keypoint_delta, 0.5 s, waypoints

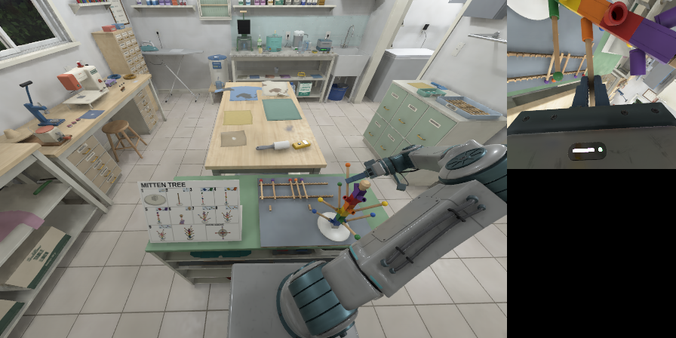R 401 544 457, -78 62 2, -54 -66 -53, 9. Base. Camera 1604, 0 72 69, 100 0 0

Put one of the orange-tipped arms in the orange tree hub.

R499508491496494494506506504 B500500500
